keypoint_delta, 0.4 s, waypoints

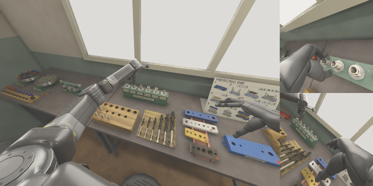R 336 312 206, -19 93 33, -13 -36 92, 96, tips 15 -12 123, 21 106 124, 4 106 125, -13 107 122, -28 104 102. L -63 451 660, -1 100 1, 43 2 -90, 28, tips 14 -25 124, 25 -68 126, 6 -68 125, -10 -42 57, -22 -41 52. Base. Head 21 41. Camera 626, 0 66 76, 100 0 0

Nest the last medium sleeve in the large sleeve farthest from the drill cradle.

R499500500500500500500499500 L375516402497500490506501503t500499500i499500500m500499500r500502508l501501508 B500500500 E500500
